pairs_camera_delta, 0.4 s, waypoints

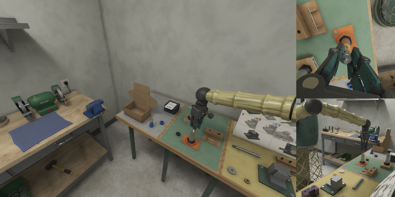R 313 177 778, 0 85 52, -93 19 -32, 21. Camera 724, 0 -85 -52

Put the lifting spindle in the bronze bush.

position x=+0 y=+27 z=+17 grip=-20
